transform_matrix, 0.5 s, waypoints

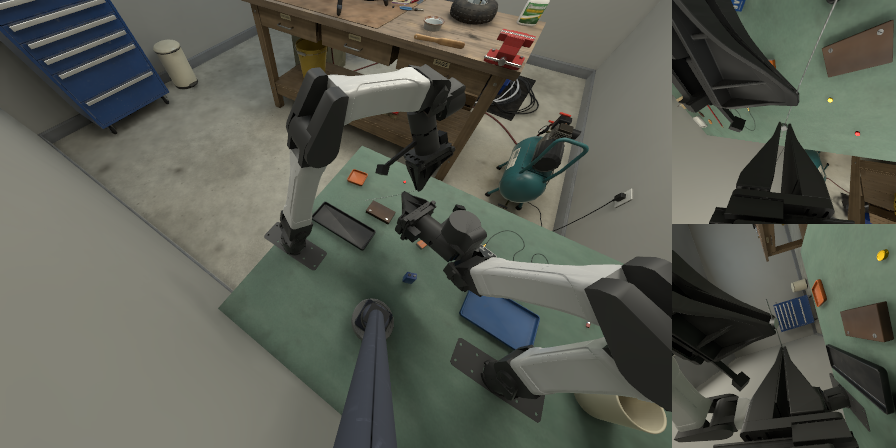R 306 86 140, 34 93 -13, -10 -10 -99, 1. L 344 69 148, -2 -50 -87, 55 72 -43, 9. Camera -105 37 628, 41 28 -87, 56 -83 0
right matrix: 0.936 -0.104 0.336 0.306 -0.346 -0.101 0.933 0.086 -0.063 -0.989 -0.130 0.140; gripper: 0.001
left matrix: -0.836 0.549 -0.017 0.344 0.483 0.719 -0.499 0.069 -0.262 -0.425 -0.866 0.148; gripper: 0.009

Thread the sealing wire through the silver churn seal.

right matrix: 0.919 -0.108 0.379 0.324 -0.389 -0.096 0.916 0.074 -0.063 -0.989 -0.130 0.140; gripper: 0.000
left matrix: -0.834 0.551 -0.017 0.344 0.484 0.718 -0.499 0.069 -0.263 -0.425 -0.866 0.148; gripper: 0.004
